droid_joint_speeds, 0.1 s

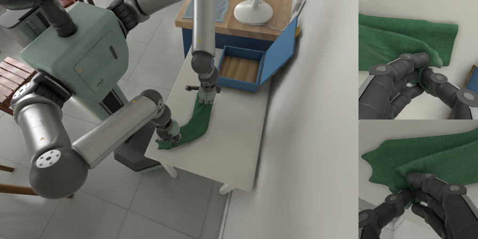R joints 110 22 -112 120 -66 6 136, 434 -62 67, 4 4 -100, 63 77 6, 0, tips 0 -16 144, 23 -4 145, 0 2 147, -23 -4 145. L joints 117 24 -127 109 -70 17 95, 484 190 67, -6 17 -98, -30 94 19, 0, tips 0 12 145, 23 3 145, 0 -5 148, -23 3 145. Torso joints 637. Base. Camera 665 -262 829, -29 34 -89, 87 49 -10

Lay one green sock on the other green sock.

[-0.21, -0.08, -0.07, 0.11, 0.05, -0.29, 0.15, 1.00, 0.000, 0.000, 0.000, 0.000, 0.000, 0.000, 0.000, 0.000, 0.000, 0.000, 0.000, 0.000, -0.17, 0.35, -0.03, 0.28, 0.25, -0.31, 0.00, 1.00, 0.000, 0.000, 0.000, 0.000, 0.000, 0.000, 0.000, 0.000, 0.000, 0.000, 0.000, 0.000, 0.000, 0.000, 0.000, 0.00]
